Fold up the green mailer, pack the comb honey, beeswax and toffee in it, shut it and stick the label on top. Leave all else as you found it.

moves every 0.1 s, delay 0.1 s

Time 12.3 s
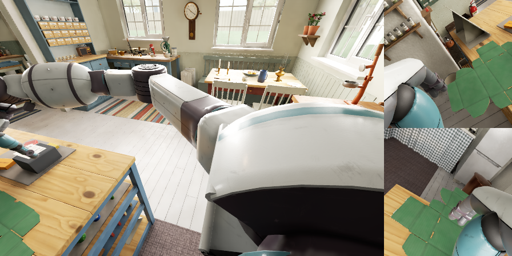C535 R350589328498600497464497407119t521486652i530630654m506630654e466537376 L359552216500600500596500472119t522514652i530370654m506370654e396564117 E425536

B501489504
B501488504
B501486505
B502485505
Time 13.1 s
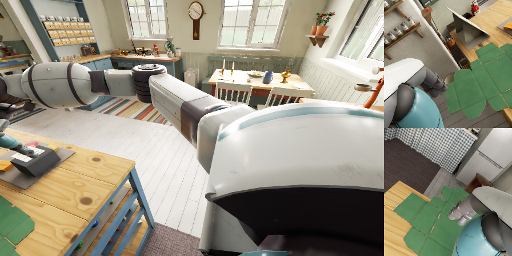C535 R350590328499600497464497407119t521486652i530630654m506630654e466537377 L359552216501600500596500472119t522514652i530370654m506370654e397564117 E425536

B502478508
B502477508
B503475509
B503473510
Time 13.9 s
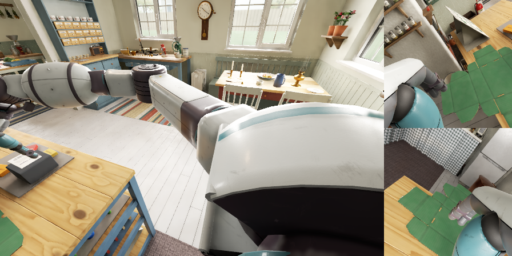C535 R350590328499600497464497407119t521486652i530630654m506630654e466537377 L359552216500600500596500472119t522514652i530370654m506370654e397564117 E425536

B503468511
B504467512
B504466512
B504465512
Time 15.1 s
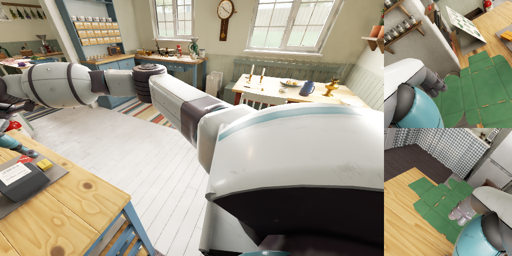C535 R350590328499600497464497407119t521486652i530630654m506630654e465537378 L359552216500600500596500472119t522514652i530370654m506370654e397564118 E425536

B505459515
B505459515
B504458514
B504458515
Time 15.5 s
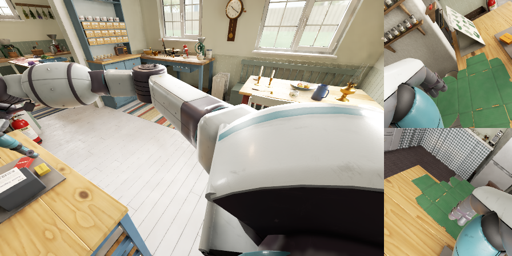C535 R350590328499600497464497407119t521486652i530630654m506630654e466537378 L359552216500600500596500472119t522514652i530370654m506370654e397564118 E425536

B504458515
B505457515
B505457515
B505457515
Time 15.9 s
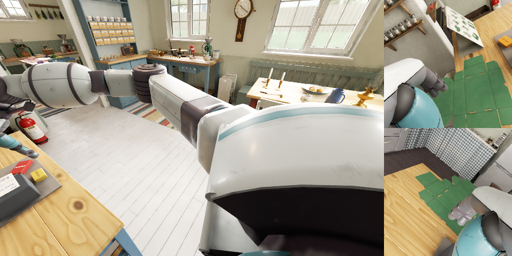C535 R350589328498600497464497407119t521486652i530630654m506630654e466537376 L359552216500600500596500472119t522514652i530370654m506370654e396565117 E425536

B505458515
B505458515
B504458515
B504457515
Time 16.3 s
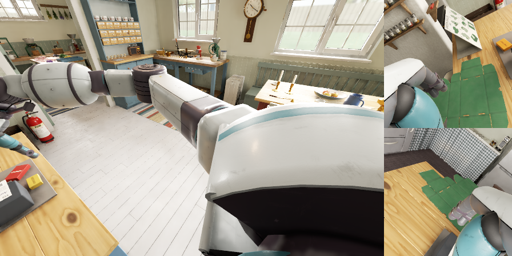C535 R350589328499600497464497407119t521486652i530630654m506630654e465537378 L359552216500600500596500472119t522514652i530370654m506370654e397564118 E425536

B504458515
B505458515
B505459514
B505459514
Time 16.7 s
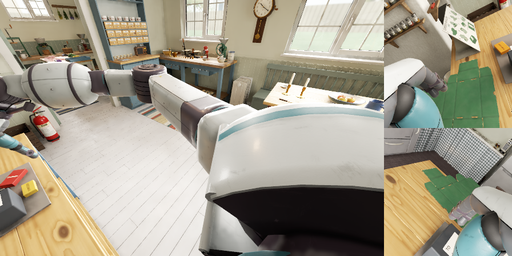C535 R350589328498600497464497407119t521486652i530630654m506630654e465537378 L359552216500600500596500472119t522514652i530370654m506370654e397564118 E425536

B504460514
B504460514
B504461514
B504461514
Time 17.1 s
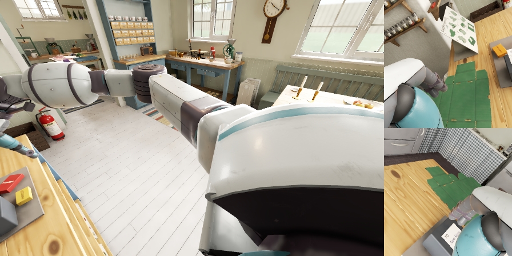C535 R350589328499600497464497407119t521486652i530630654m506630654e465537377 L359552216500600500596500472119t522514652i530370654m506370654e397564118 E425536

B504462514
B504463513
B504464513
B504464512
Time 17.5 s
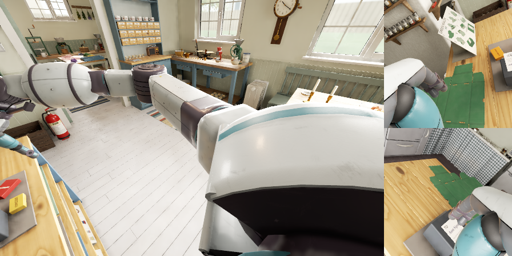C535 R350590328499600497464497407119t521486652i530630654m506630654e465537377 L359552216500600500596500472119t522514652i530370654m506370654e397564117 E425536

B504465512
B504466512
B503467512
B503468511
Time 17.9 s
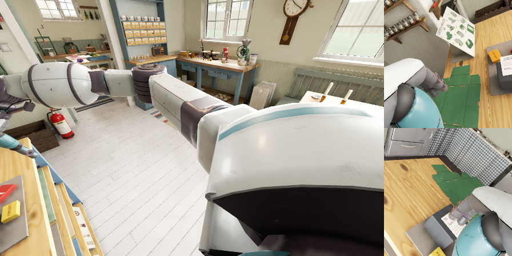C535 R350590328499600497464497407119t521486652i530630654m506630654e466537377 L359552216500600500596500472119t522514652i530370654m506370654e397564117 E425536

B503470511
B503471510
B503472510
B503473510
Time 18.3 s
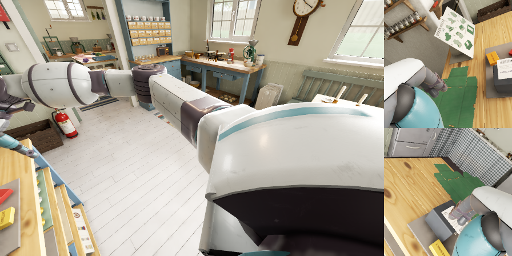C535 R350589328499600497464497407119t521486652i530630654m506630654e465537377 L359552216500600500596500472119t522514652i530370654m506370654e397564117 E425536

B503474509
B503475508
B502477508
B502478508
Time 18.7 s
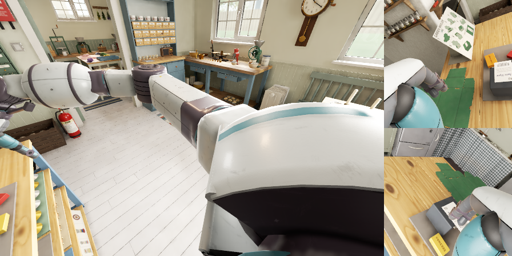C535 R350590328499600497464497407119t521486652i530630654m506630654e466537377 L359552216500600500596500472119t522514652i530370654m506370654e397564117 E425536

B502479508
B502481507
B502483506
B502484505
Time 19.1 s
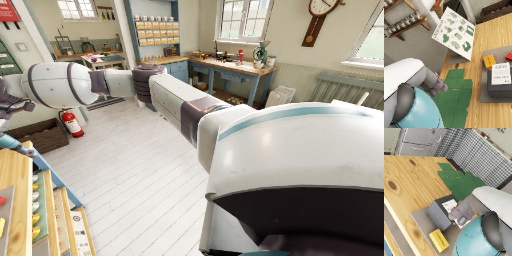C535 R350590328499600497464497407119t521486652i530630654m506630654e466537376 L359552216500600500596500472119t522514652i530370654m506370654e397564117 E425536

B501485505
B501486505
B501488504
B501490504
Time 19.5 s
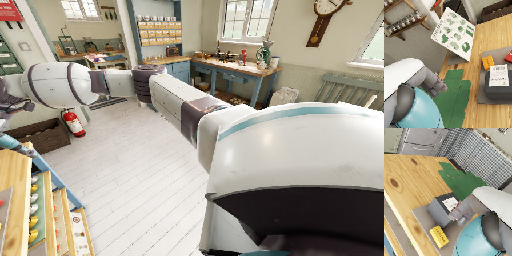C535 R350590328499600497464497407119t521486652i530630654m506630654e466537376 L359552216501600500596500472119t522514652i530370654m506370654e396564116 E425536

B501492503
B501493503
B501494502
hold
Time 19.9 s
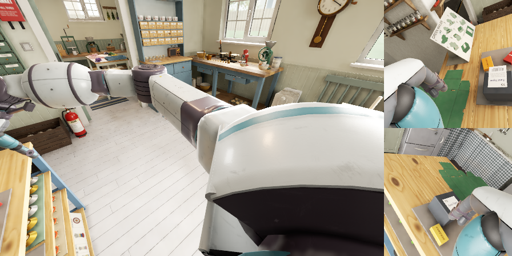C535 R350590328499600497464497407119t521486652i530630654m506630654e466537376 L359552216501600500596500472119t522514652i530370654m506370654e396564117 E425536

B500498500
B500499501
B502497505
B504494511
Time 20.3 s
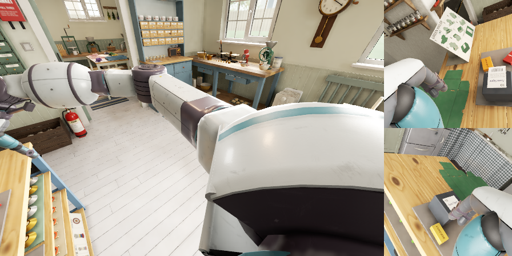C535 R350589328498600497464497407119t521486652i530630654m506630654e465537376 L359552216500600500596500472119t522514652i530370654m506370654e396564116 E425536

B507489517
B510485524
B513481531
B516478537
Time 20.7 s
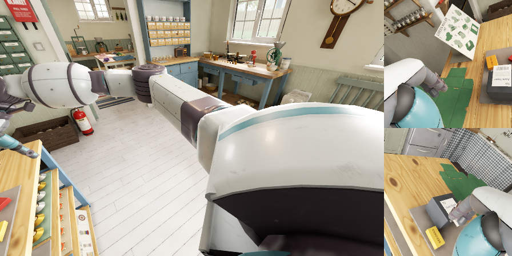C535 R350589328498600497464497407119t521486652i530630654m506630654e463537376 L359552216500600500596500472119t522514652i530370654m506370654e397565116 E425536

B518475542
B520473547
B522470552
B524468556
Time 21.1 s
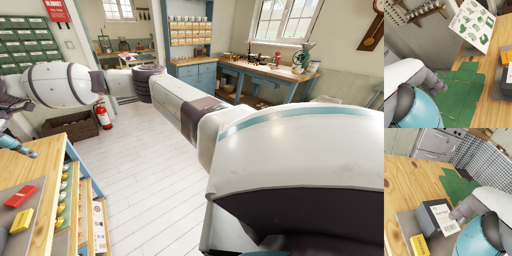C535 R350589328498600497464497407119t521486652i530630654m506630654e462537377 L359552216500600500596500472119t522514652i530370654m506370654e398564116 E425536

B525465559
B527464562
B528463564
B529463565
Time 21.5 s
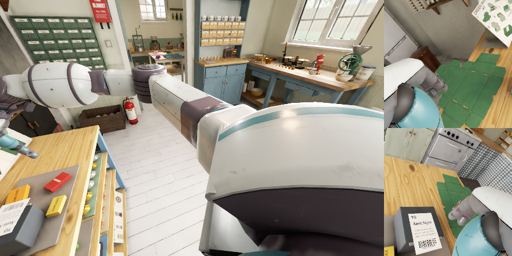C535 R350589328499600497464497407119t521486652i530630654m506630654e461537376 L359552216500600500596500472119t522514652i530370654m506370654e398564115 E425536

B529462566
B528462566
B528462565
B527463563
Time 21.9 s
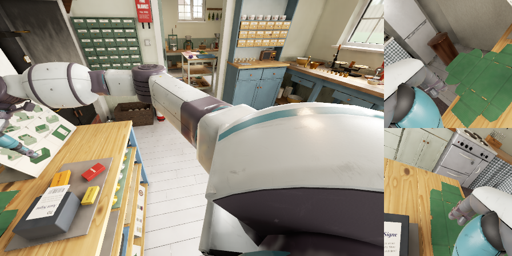C535 R350590328499600497464497407119t521486652i530630654m506630654e461537376 L359552216500600500596500472119t522514652i530370654m506370654e398564115 E425536

B526465561
B525467558
R500500499 B524469554
B521471550
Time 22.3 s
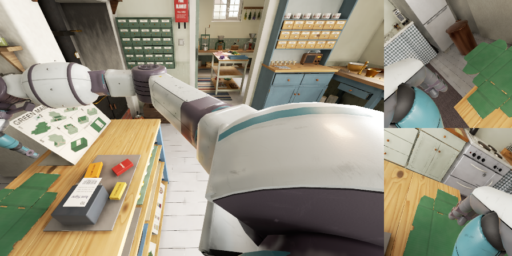C535 R350590328499600497464497407119t521486652i530630654m506630654e462537376 L359552216500600500596500472119t522514652i530370654m506370654e398564115 E425536

B519473545
B517476540
B514480534
B511484528
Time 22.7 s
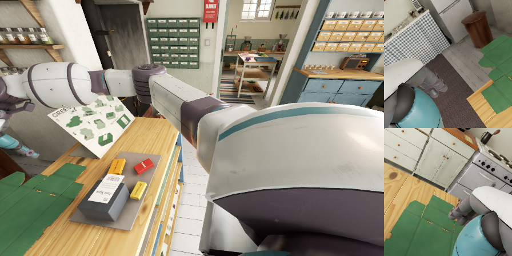C535 R350590328499600497464497407119t521486652i530630654m506630654e464537376 L359552216500600500596500472119t522514652i530370654m506370654e397564116 E425536

B509488521
B506491515
B503495508
hold
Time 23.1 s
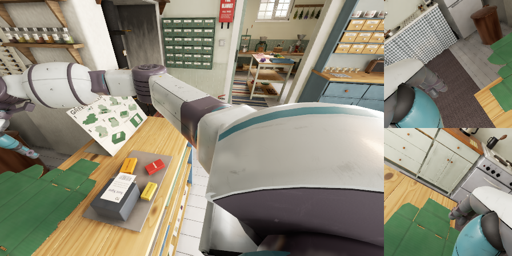C535 R351590328499600497464497407119t521486652i530630654m506630654e466537376 L359552216501600500596499472119t522514652i530370654m506370654e397564116 E425536

hold
hold
hold
hold
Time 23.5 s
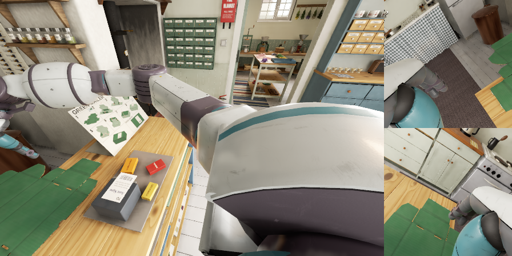C535 R350589328498600497464497407119t521486652i530630654m506630654e466537376 L359552216500600500596500472119t522514652i530370654m506370654e396564117 E425536

hold
hold
hold
hold
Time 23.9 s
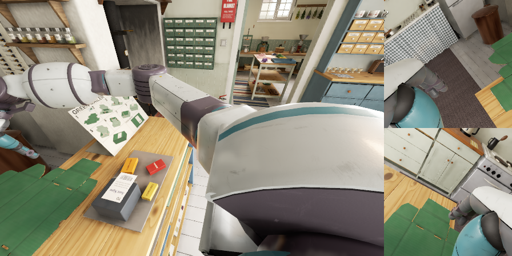C535 R350590328499600497464497407119t521486652i530630654m506630654e466537376 L359552216500600500596500472119t522514652i530370654m506370654e396564116 E425536

E508501
E529504
E560509
E594515
E622520
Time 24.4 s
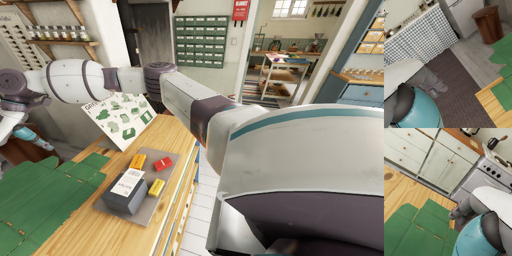C536 R361589342498600497455497411119t521486652i530630654m506630654e480537378 L358552229500600500593500463119t522514652i530370654m506370654e386564127 E431536

E640522
E645523
E636522
E615518
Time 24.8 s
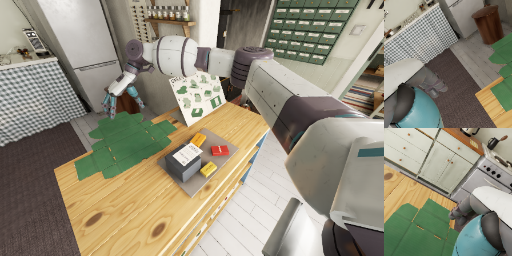C542 R452587402497600499412497453119t521486652i530630654m506630654e571535362 L385550312500600500554500416119t522514652i530370654m506370654e348562213 E467542

E582513
hold
hold
hold
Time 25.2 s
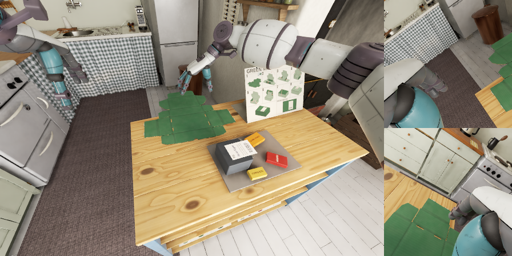C545 R513586408497600500401497486119t521486652i530630654m506630654e612534330 L419549346500600500522500402119t522514652i530370654m506370654e351561265 E486545

hold
hold
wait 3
Li498500500m500515500
Li495500500m500548488
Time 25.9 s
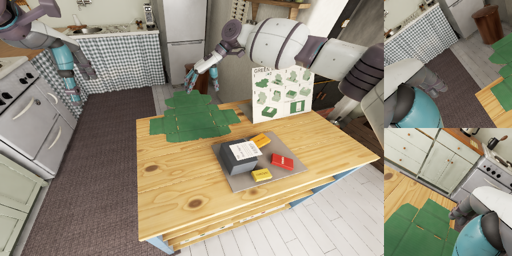C545 R516586408497600500401497487119t521486652i530630654m506630654e613534329 L421549348500600500521500402119t522514652i529370654m506373655e351561267 E487545

Li493500499m502569459
Li494500499m503556442
Lm503526453
hold
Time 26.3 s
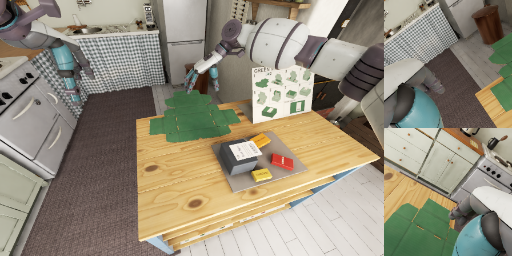C545 R516586408497600500401497487119t521486652i530630654m506630654e613534329 L421549348500600500521500402086t522514652i522371653m508445599e351561267 E487545

hold
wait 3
Ri499500500m500497500
Ri497500500m500476497
Ri494500500m501443479
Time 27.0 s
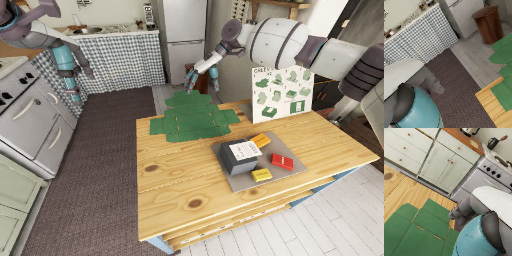C545 R516586408497600500401497487119t521486652i529630654m506628654e613534329 L421549348500600500521500402086t522514652i522371653m509445593e351561267 E487545

Ri493500499m502432451
Rm502453445
Rm502481462
hold
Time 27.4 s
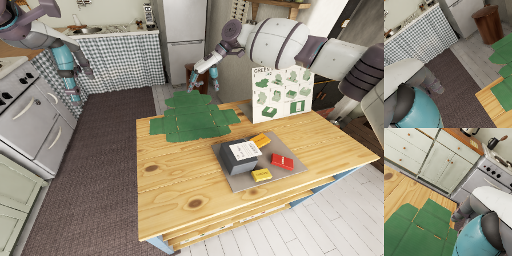C545 R516586408497600500401497487084t521486652i522626654m508556602e613534329 L421549348500600500521500402086t522514652i522371653m509445593e351561267 E487545

Rm500499495
Rm500500498
hold
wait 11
R499517500t500501500i500499500 L499509505501507500500t500499500i500505501e494500489
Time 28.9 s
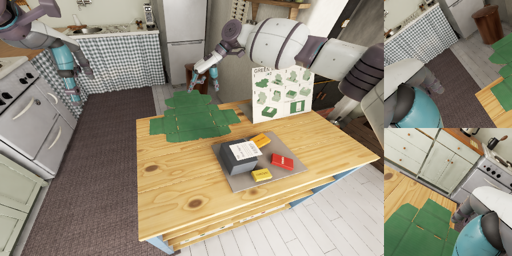C545 R516586408497600500401497487083t522486652i522626654m508554593e613534329 L421549348500600500521500402086t522514652i522371653m509445593e351561267 E487545

R497535500500499500500t500504501i500495500 L498519511501514499500t500496501i500511502e490505481
R496545500500498500500t500507501i500493500 L497524513501517499500t500493502i500513502
R495543501500498500500t500509501i499494499 L497524514502517498500t500491501i500513501
R496542501t500510500i500494498e494518502 L497523514503517498500t500489500i500512500
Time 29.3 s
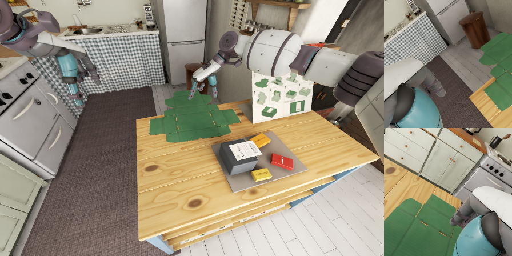C545 R515600408497600500401497485073t522492653i522617656m508554593e611541330 L421556352501600500502500400075t522509653i522383655m509445593e349564261 E487545

R497542500500499500500t500510500i500499499e493517502 L497524513502517498500t500489500i500511500
R497542499t500505500i500498500e493518502 L498524512502517498500t500490500i500510494
R497543499500499500500t500506500i500497500e493519501 L498524513502517498500t500490500i501510489
R498543500500499500500t500503500i500495500m500500499e493520501 L497524513502517499500t500491499i502510484
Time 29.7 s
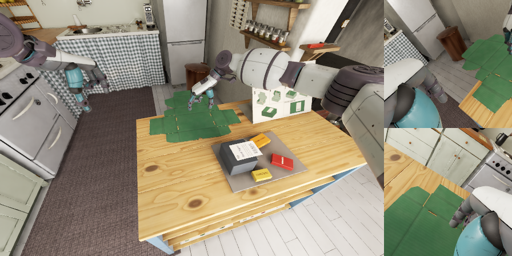C545 R513618408497600499401497484061t522502653i522613655m508554593e608549331 L420566357503600502477503403053t522495654i522399651m509445593e348571256 E487545

R499539501t500510501i500490501m500500497e493517501 L497523514503516499500t500490493i502509486
R500534500t500502500i500499500m500500499 L498524513502516498500t501490486i502509492
R500524500i500502500m500500501 L498522513502517498500t502489482i502509497
R500514499 L498523513502517499500t502491486i501506499
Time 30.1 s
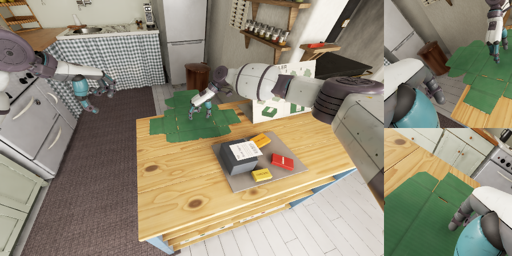C545 R513633408497600499401497483052t522508653i522606655m508554591e605555331 L419576363506600504454506411033t523481644i525411636m509445593e349575254 E487545

R500510499t499498500 L497524514502516499500t501491493i501505500
R497510498t500498500 L498525515501516499500t500491498i500503500
R492509495 L498524515501517499500t500492499
R485509489 L499523515502517499500
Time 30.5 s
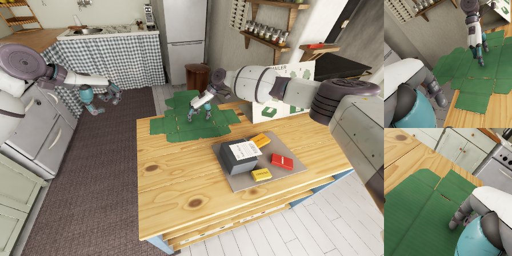C545 R511633408499600500401499483058t520503653i522609655m508554593e605555332 L419585369508600504434509425018t524470634i526417635m509445593e352580257 E487545

R479509485499501503500t501503501i500502500 L498524515502517499500t500498500
R473508482t503507501i500503500e498502500 L498524514502517499500t500499500
R472508482499501502500t504509502i500503500 L497524514501516499500t500502500
R472508482499502502500t503508501i500498500m500500499 L497524515501516499500t500500499i500503499m500500498
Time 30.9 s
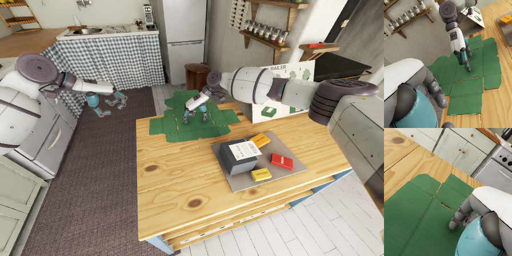C545 R503633403498600500401498484064t518497652i521609655m508554593e603554333 L418595374511599505418512445014t524466633i526418635m509445593e357585262 E487545

R473508482t503514501i501492500m500500497 L497524515501517499500t500499500i500501500m500500499
R474508482499501502500t503520501i502487500m500499496 L498524515501517500500i500501500
R477508484499501502500t503522501i502489500m500500496e494503502 L498523515502516500500i500499500
R481508487t504507501i500510500m500500503 L497523515502516500500i500499500
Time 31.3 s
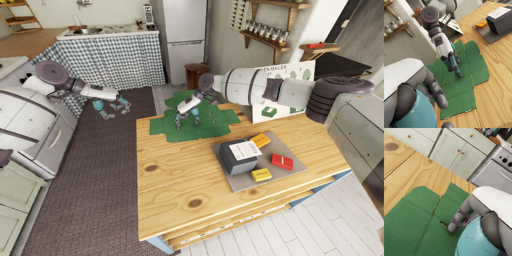C545 R493633397498600500401499486058t518499652i522601655m508554590e601554333 L417604379514599504408514464013t524466633i526419635m509445592e362586269 E487545

R486509490t504505501 L497522514501515500500m500500501
R500501502500500500500t504500500i498520499 L500500501500499500500
Rt504502500i499513499
Ri499506499
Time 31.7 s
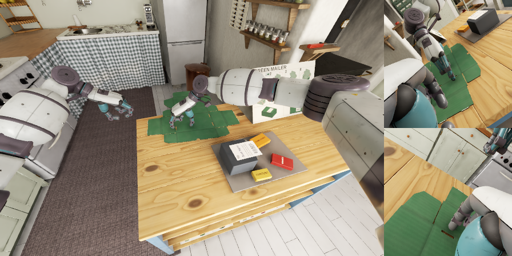C545 R489633394500600501401500487055t521506653i522610655m508554593e599553334 L417610383516599503404516478013t524465633i526418635m509445593e368587274 E487545

Rt500499500i500499500
Ri500496500
Rt499498500i500496501
R498504497499500501500 L499506503500504500500
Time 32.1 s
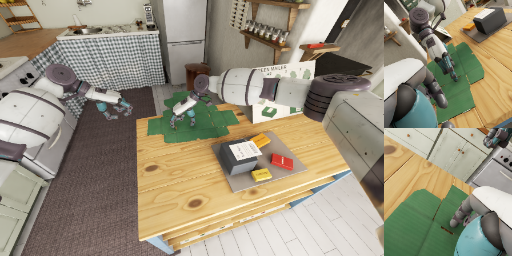C545 R489633395499600500401499487055t523507653i521612654m508554593e600553334 L417608382515599504404515475013t524465633i526418635m509445593e366587272 E487545

R495508494499501503500t498498500i500499500 L500513508500509500500
R495509494499501503500i500499500 L501513508500509500500
R498509497 L501507505
Rt503505501 L499502502
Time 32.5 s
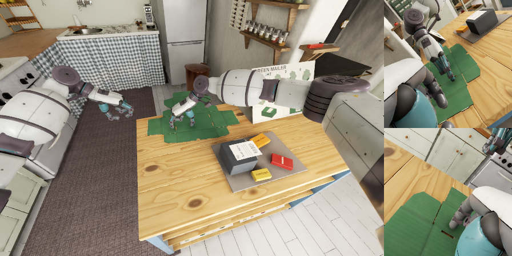C545 R488633394498600500401498488061t518501652i521610654m508554593e600554334 L417612384516599502403516484013t524465633i526418635m509445593e370587277 E487545

Rt504506501
Rt505507501
Rt505509502
Rt506510502 L500501502
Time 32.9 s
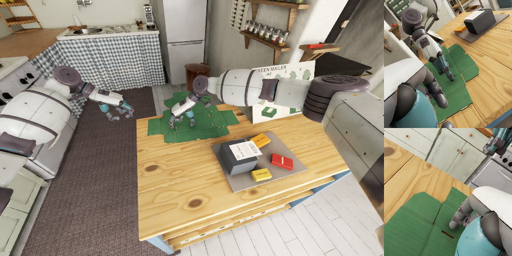C545 R488633394499600500401499488061t518500652i521610655m508554593e600554334 L417612384515599503402516484013t524465633i526418635m509445593e370587277 E487545

Rt506510502 L500502503
R499509498t507511501
Rt507511501
Rt507512501
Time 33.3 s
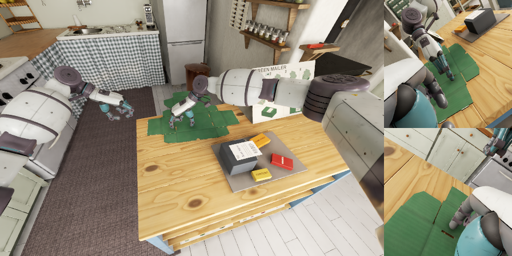C545 R488633394499600500401499488060t519502653i521610655m508554593e599554334 L417613385515599503402516484013t524465633i526418635m509445593e370587277 E487545

Rt507513501
R500504498t508513500 L505502504
R504489500t508514500e509498497 L520505512500499500500
R512478505499501504500t506511500e515493495 L535508519
R527481514499502505500t499499500e520496492 L542510522500499500500
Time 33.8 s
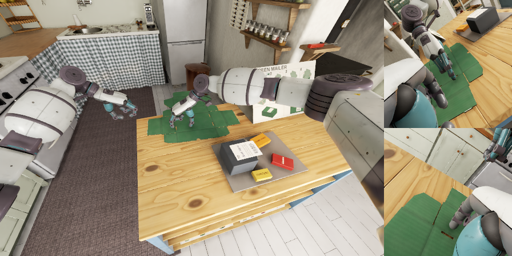C545 R490629394497600500401497488047t527515653i521610655m508554593e603551333 L425615388516599502403516484013t524465633i526418635m509445593e375588281 E487545

R538494519499502505500t495492500e520505490 L541512521500499500500
R542503522499502504500t495491500e518509490 L533522517500499500500
R541504523499502503500e516507491 L523526513
R541506522499502503500e514507492 L510519506
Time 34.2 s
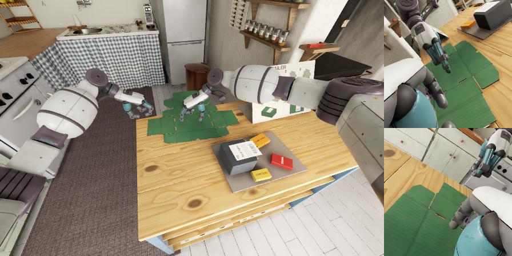C545 R506628403491600499401491491055t522507653i521610655m508554593e610554329 L439622396516599502403516483013t524465633i526418635m509445593e384590287 E487545

R535504518t499499500e511505493 L502506501501499500500
R521501510500501501500
hold
hold
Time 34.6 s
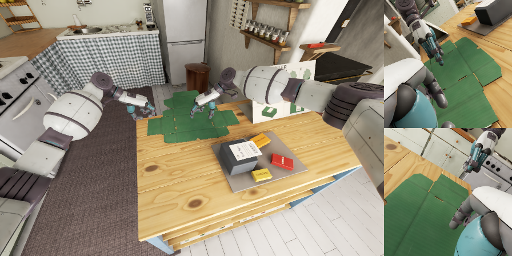C545 R516629407489599499401488492056t521506653i521610655m508554593e613555327 L439624396516599503403516482013t524465633i526418635m509445593e384591287 E487545

hold
L500501500
hold
L501500499
